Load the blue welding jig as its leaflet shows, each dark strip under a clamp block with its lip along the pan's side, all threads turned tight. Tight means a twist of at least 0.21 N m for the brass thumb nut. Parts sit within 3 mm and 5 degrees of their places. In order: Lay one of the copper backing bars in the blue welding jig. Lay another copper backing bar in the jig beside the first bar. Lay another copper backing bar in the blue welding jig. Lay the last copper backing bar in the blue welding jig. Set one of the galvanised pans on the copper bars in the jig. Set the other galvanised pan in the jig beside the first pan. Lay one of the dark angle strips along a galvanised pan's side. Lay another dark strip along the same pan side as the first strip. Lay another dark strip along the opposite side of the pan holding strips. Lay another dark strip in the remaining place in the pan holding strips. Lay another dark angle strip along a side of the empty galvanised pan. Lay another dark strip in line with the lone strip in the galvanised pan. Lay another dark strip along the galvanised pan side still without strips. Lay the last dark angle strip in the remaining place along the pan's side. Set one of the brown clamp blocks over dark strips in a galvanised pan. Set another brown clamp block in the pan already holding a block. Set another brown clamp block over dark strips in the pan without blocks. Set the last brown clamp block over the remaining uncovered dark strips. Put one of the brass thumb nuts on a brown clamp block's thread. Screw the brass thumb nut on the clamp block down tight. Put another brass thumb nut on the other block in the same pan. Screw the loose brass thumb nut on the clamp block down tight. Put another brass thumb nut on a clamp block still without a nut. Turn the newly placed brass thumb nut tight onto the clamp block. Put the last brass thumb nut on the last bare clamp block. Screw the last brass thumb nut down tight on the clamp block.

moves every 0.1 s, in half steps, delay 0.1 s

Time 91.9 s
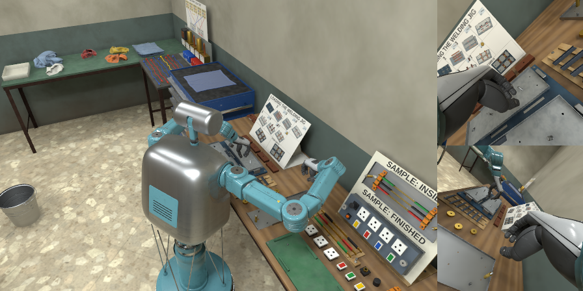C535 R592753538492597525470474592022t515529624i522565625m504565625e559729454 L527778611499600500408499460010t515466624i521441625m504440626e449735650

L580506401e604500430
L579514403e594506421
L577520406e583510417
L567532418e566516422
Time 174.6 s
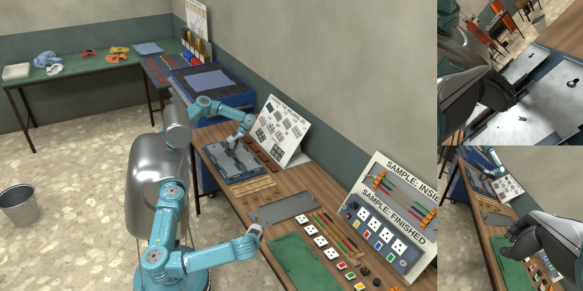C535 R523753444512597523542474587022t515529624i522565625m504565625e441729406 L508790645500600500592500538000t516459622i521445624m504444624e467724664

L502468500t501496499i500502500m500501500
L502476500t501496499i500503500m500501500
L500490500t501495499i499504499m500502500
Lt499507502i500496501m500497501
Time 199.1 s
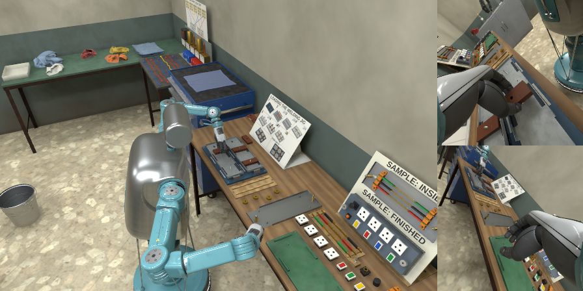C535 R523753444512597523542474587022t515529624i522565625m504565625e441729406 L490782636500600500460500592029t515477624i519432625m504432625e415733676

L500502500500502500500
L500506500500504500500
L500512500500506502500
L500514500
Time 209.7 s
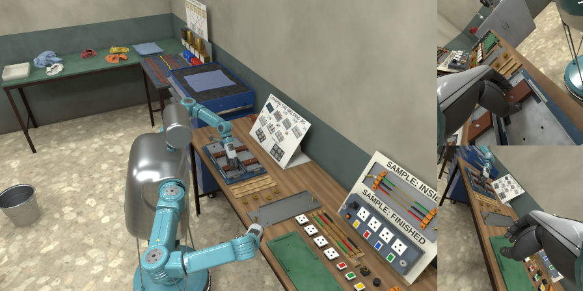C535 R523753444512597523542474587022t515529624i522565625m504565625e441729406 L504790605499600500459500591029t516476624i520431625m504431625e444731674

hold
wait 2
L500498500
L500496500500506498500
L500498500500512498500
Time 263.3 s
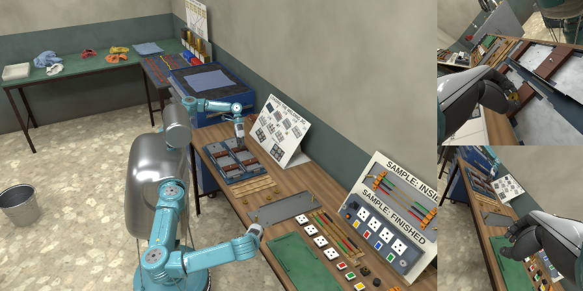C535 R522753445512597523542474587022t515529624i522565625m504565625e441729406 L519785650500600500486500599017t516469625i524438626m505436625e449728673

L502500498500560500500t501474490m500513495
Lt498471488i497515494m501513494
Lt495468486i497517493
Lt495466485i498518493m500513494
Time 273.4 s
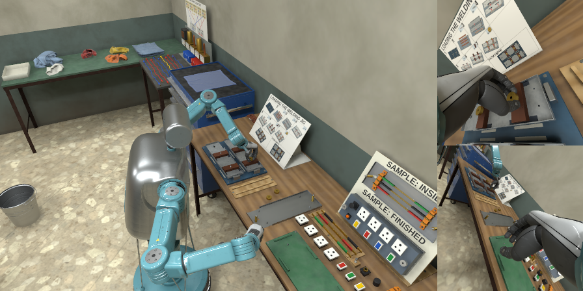C535 R523753445512597523542474587022t515529624i522565625m504565625e441729406 L533785617499600504415501448016t515470624i524440625m506437625e469711659

L496502499498606498500
L496502499498594500500
Re500502500 L496502501498586500500e461504521
L496502501498576500500
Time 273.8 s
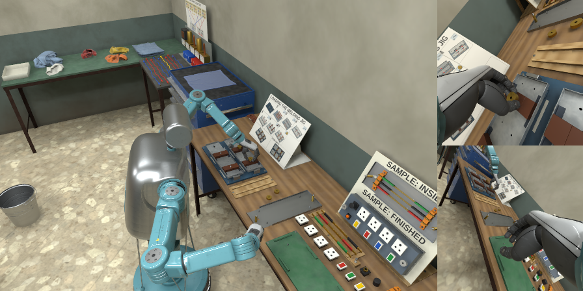C535 R523753445512597523542474587022t515529624i522565625m504565625e441729406 L533785616502600503402501520016t515470624i524440625m506437625e456715668

L498502500500568500500e489510508
L498502500500564500500e495538509
L498502502500568500500e503552508
L500502502500574500500e514560502
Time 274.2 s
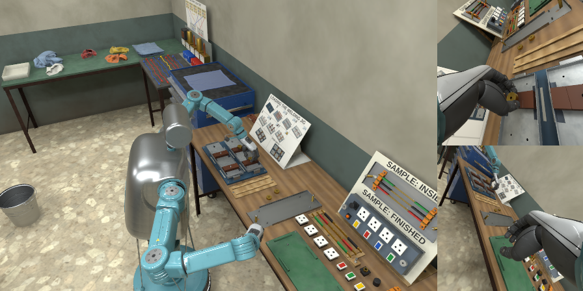C535 R523753444512597523542474587022t515529624i522565625m504565625e441729406 L532785617503600502424501565016t515470624i524440624m506437625e455721670

L498502502500580500500e527560493
L499502504500590500500
L501502504500606502500
L501502504500616502500
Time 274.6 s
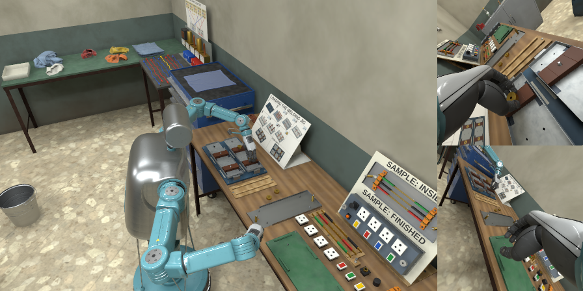C535 R523753444512597523542474587022t515529624i522565625m504565625e441729406 L532785617504600500475501597016t515470624i524440625m506437625e464731666

L501502504500622500500e595510429
L503504504500622500500
L502502502502622500500e590492408
L502502502504622501500
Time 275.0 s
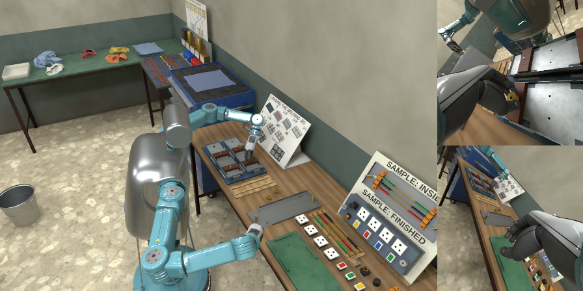C535 R523753444512597523542474587022t515529624i522565625m504565625e441729406 L532785618502600496558502582017t515470624i524440624m506437625e483732650

L504502501504622501500e563488408
L504502501504614501500e544480426
L502502500504600499500e528468449
L502502500502572500500
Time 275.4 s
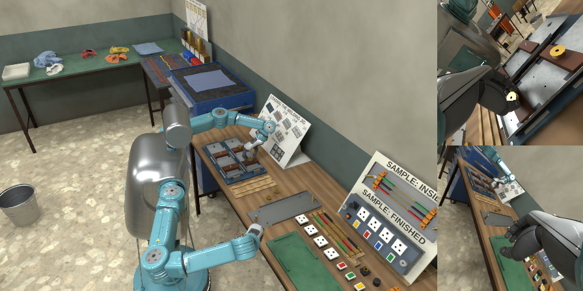C535 R523753444512597523542474587022t515529624i522565625m504565625e441729406 L533785618499600496599502512017t516470624i524440625m506437625e493728636

L502502500502536502500
hold
hold
L500500500502494500500t501477492i498509497m499513494
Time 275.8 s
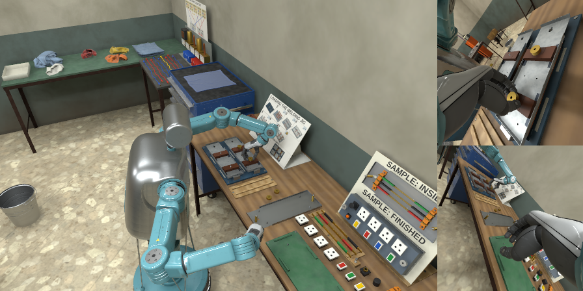C535 R523753445512597523542474587022t515529624i522565625m504565625e441729406 L533785618497600496599502488017t516470624i524440625m506437625e494727634

L500500500502488500500t500492498i499503499m500505498
L500500500502476500500t500501500i500499500m500499500e500496502
L500498500504458499500t500501500i500499500
L500498500504426499500t500501500i500498500m500498500
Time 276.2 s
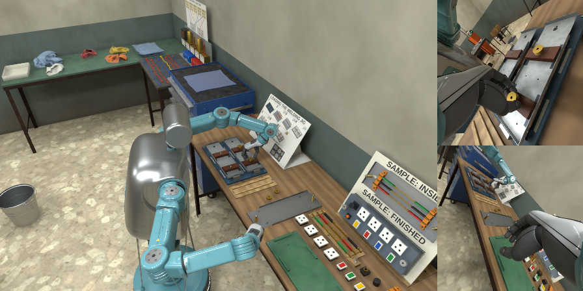C535 R523753444512597523542474587022t515529624i522565625m504565625e441729406 L533785618498600496600502501020t516472624i525438625m506435625e493727635

L500500500502398500500t500502500i500498500m500498500
L500500502500384500500t500504500i500495500m500496500e454502573
L500498500500380500500t500504500i499494500m500496500
L500496500500380500500t500502500i499494500m500498500e428488587
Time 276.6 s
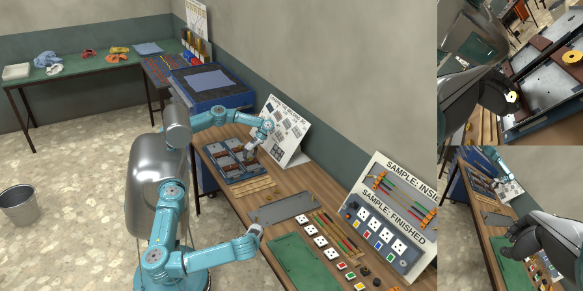C535 R523753444512597523542474587022t515529624i522565625m504565625e441729406 L533785618501600498574501567027t516475624i525434625m506432625e484728649

L500496500500380500500i499497500
L498498500500380500500
L498498500500384500500i500501500e408482566
L498498500498392500500
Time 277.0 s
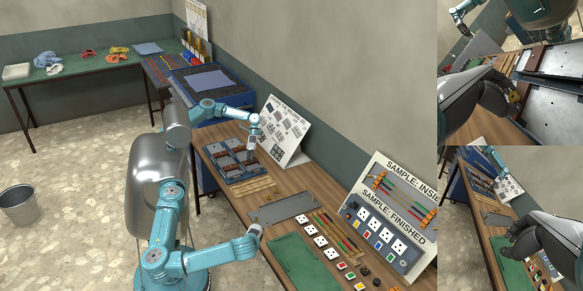C535 R523753444512597523542474587022t515529624i522565625m504565625e441729406 L533785618501600500496500600031t516476624i524430625m506430625e466725664

L500498500498402498500
L500500500500412498500e453470520
L500500498500422500500
L498498498498430500500
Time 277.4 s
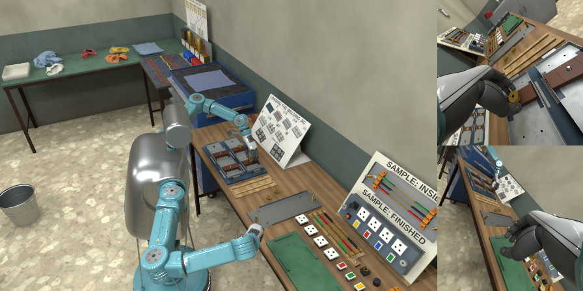C535 R523753445512597523542474587022t515529624i522565625m504565625e441729406 L533785618501600501433500574031t516476624i524431625m506430625e456719669

Re500498500 L498500498500432500500e489492504
Re500498500 L498500498500428502500e497518505
L502500498500424500500e507534503
L504498501500418498500e520538497
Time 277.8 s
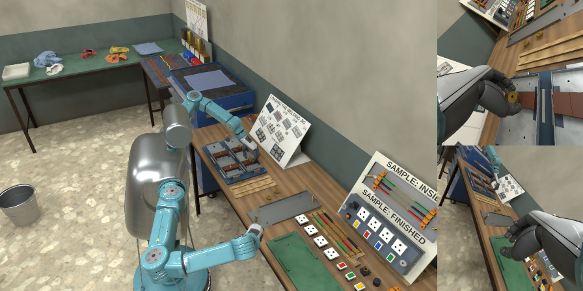C535 R523753444512597523542474587022t515529624i522565625m504565625e441728406 L532785617500600501405499532031t516476624i524431625m506430625e455721670

L502498502500404500500
L502500500498390500500
L502500498500382500500
L502500498500380500500e594486431
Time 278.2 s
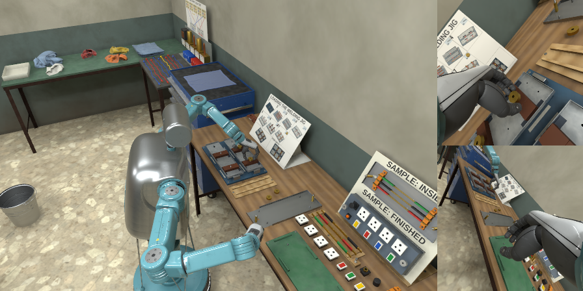C535 R523753444512597523542474587022t515529624i522565625m504565625e441728406 L533784617500600500408500462031t516476624i524431625m506430625e468723663

L500500500502380500500
L500500500502382502500e580484419
L500502498500392502500e564468422
L500500498500410502500e547454429
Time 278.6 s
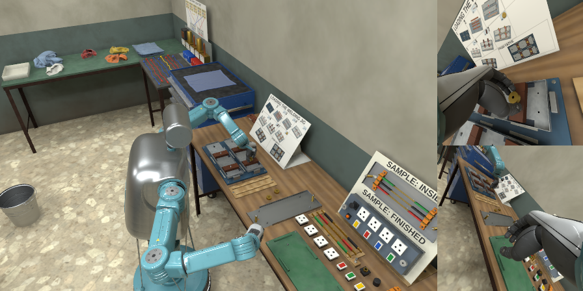C535 R523753444512597523542474587022t515529624i522565625m504565625e441728406 L533784617500600499468500405031t516476624i524431625m506430625e484719648

L500500500502444502500
L500498500502478500500
Le501494496
hold
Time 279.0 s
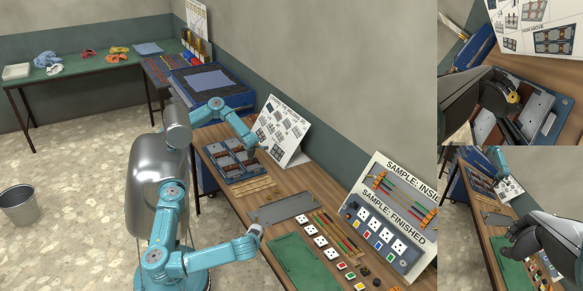C535 R523753444512597523542474587022t515529624i522565625m504565625e441729406 L533785617500600500502500400031t516476624i524431625m506430625e487716642

hold
hold
Lt500496500i500504500m500505500
hold
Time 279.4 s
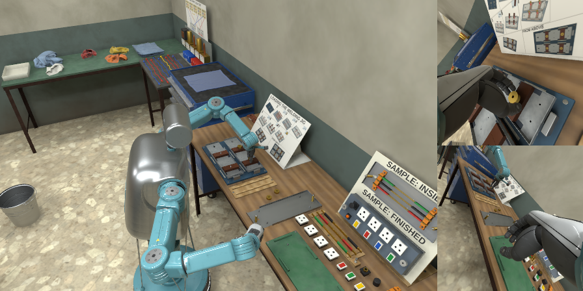C535 R523753444512597523542474587022t515529624i522565625m504565625e441729406 L533784617500600500501500400029t516476624i524432625m506432625e487715642

Li500504500m500505500
Lt499497500i500504500m500505500
Lt499497500i500504500m500500499
Lt500497500i500501500m500503499
Lt501485496i499506498m500509497
Lt502478492i498510496m499513495
L500500500500520500500
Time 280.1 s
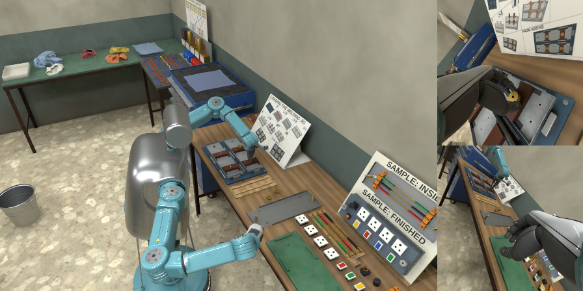C535 R523753444512597523542474587022t515529624i522565625m504565625e441729406 L533784617500600500501500400020t516471624i524436625m507436625e487715642

L500500500500564500500t502478493i498511497m499513495
L500500500500598500500e453484555
L500500500498612500500t501477492i498512497m500513495
L500500500498614500500t501473490i498513496m500514494
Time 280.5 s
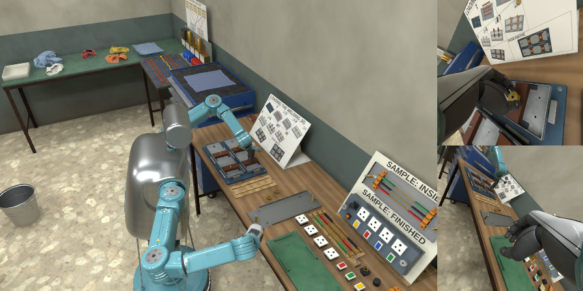C535 R523753444512597523542474587022t515529624i522565625m504565625e441728406 L533785617500600500453500412018t517470624i524437625m505437625e478713652

L500500500500614500500t501470488i498515495m500516493e419508573
L498500500500612500500t502469487i498515494
L498500498500610500500e422514554
L498500498498604500500
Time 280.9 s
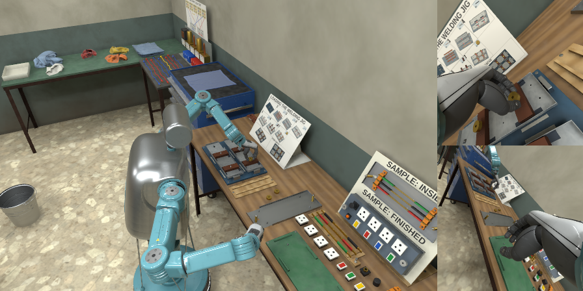C535 R523753444512597523542474587022t515529624i522565625m504565625e441728406 L533785617499600501403500474018t516470624i524438625m506437625e462716666

L498500498498590500500
L500500500498578500500
L500500500498574500500
L500500500498572500500e499522504
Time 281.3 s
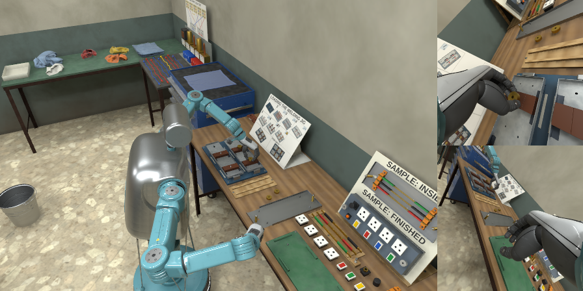C535 R523753444512597523542474587022t515529624i522565625m504565625e441728406 L533785617500600501407500537018t516470624i524438625m506437626e455718669

L500500500500572500500e509540503
L500500500502574500500e516548499
L500500500500584500500e531558491
L500500500500596500500
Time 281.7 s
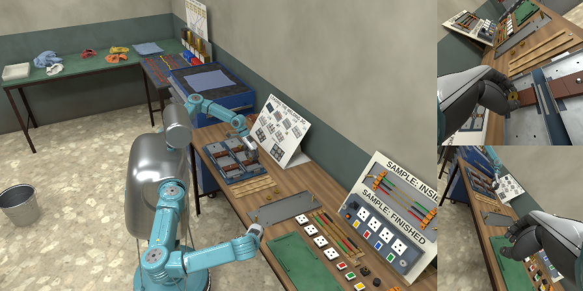C535 R523753444512597523542474587022t515529624i522565625m504565625e441728406 L533785617500600501439499579018t517470624i524438625m506437626e459727669

L500500500500606500500
L500500498500612500500
L500500498500614500500t501470487m499517492
L500500498500616500500e588502422
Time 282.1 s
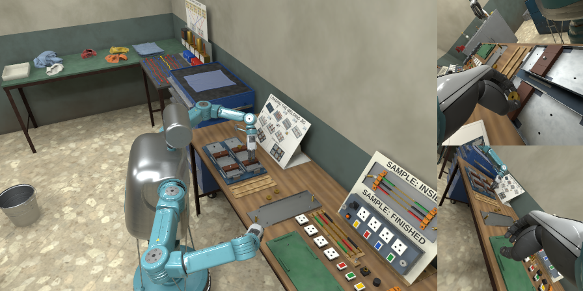C535 R523753444512597523542474587022t515529624i522565625m504565625e441729406 L533785617500600500511500599018t516470624i524438625m506437626e474733659

L500500498502616500500
L500500498502614500500e571490415
L500500498502614500500
L500500498504614497500e545476431
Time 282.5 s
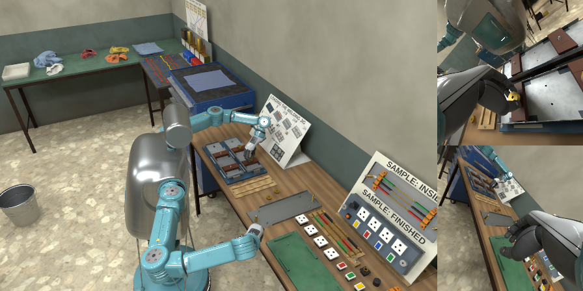C535 R523753445512597523542474587022t515529624i522565625m504565625e441728406 L533785617500600499581501559017t516471624i524438625m505438625e489732642

L500500498504604497500e530468448
L500500498504590499500e518466462
L500500498502558500500t500468487m500515493
L500500500502524500500
